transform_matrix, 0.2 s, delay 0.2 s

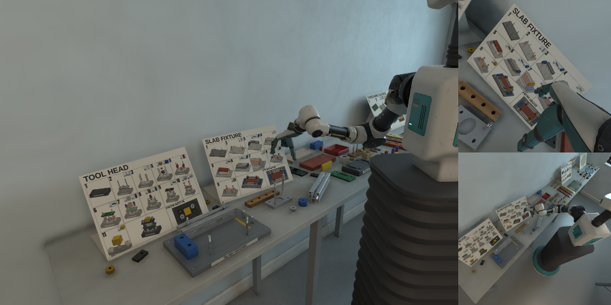R 389 -426 183, 3 -2 -100, 74 -67 3, 96, tips 15 -12 123, 24 105 124, 6 106 125, -10 40 66, -21 39 60. Base. Camera 557 830 664, 6 -94 -35, -100 -5 -4
matrix: 0.672 0.740 0.029 0.389 0.741 -0.671 -0.020 -0.426 0.004 0.035 -0.999 0.183; gripper: 0.096; thumb: 0.015 -0.012 0.123; index: 0.024 0.105 0.124; middle: 0.006 0.106 0.125; ring: -0.010 0.040 0.066; little: -0.021 0.039 0.060
base: 0.000 0.000 0.000

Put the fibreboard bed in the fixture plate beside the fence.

matrix: 0.672 0.740 0.029 0.389 0.741 -0.671 -0.020 -0.426 0.005 0.035 -0.999 0.184; index: 0.023 0.105 0.124; middle: 0.006 0.106 0.126; little: -0.021 0.040 0.060
base: -0.045 -0.052 -0.035
